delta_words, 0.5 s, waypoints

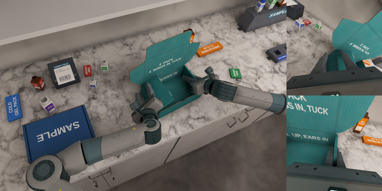R 265 846 619, -40 61 69, 87 0 50, 9. L 42 783 491, -8 43 90, 64 -67 37, 58. Base. Camera 872, 5 86 51, 100 -5 0

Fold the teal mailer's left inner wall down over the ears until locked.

R left 1 down 3 away 1 tipaway 2 tipleft 1 close 4 L right 27 down 8 away 15 tipnear 11 tipleft 18 close 1 B500500500
